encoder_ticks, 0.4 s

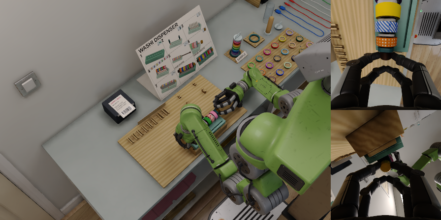R joints 19 -2 28 43 136 -139 -123, 429 -70 112, -1 100 0, -90 -1 44, 19, tips 19 -17 146, 18 17 146, -18 6 146, -18 -4 146. L joints -8 -28 47 95 130 133 139, 417 153 103, 14 0 -99, -99 -1 -14, 19, tips 18 17 145, 18 -18 145, -18 -4 145, -18 5 145. Torso joints 774. Base. Camera -86 640 1462, 42 -33 -84, -68 -74 -5
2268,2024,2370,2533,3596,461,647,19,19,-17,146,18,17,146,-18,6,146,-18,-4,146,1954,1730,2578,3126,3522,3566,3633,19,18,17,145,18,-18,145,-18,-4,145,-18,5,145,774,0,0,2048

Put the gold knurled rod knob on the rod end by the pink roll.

2266,2029,2385,2500,3586,468,794,4,19,-5,141,19,0,139,-18,-11,137,-18,14,136,1953,1730,2578,3127,3523,3566,3634,5,18,-8,132,18,18,125,-18,31,120,-18,-31,120,774,0,0,2048
